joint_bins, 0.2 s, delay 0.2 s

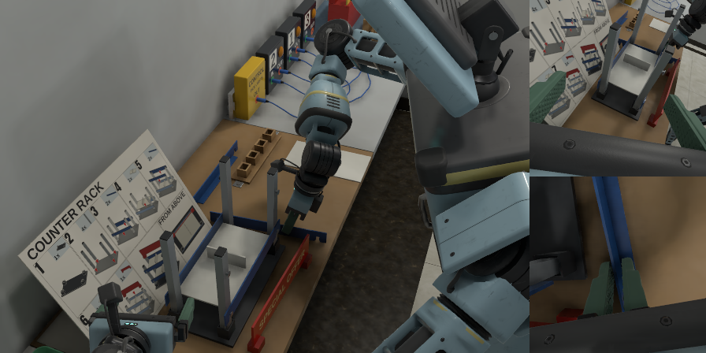R joints 103 46 -122 130 -139 64 109, 374 -186 30, 32 7 -94, -14 -98 -12, 11. L joints 63 32 -6 76 -80 101 -64, 551 266 264, 5 -91 -40, -100 -5 -1, 110. Torso joints 466. Base. Camera 294 826 986, 10 -78 -62, -99 -13 -1

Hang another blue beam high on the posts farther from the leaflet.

129 128 128 129 129 129 128 0 128 128 128 128 128 128 128 255 128 128 128 128
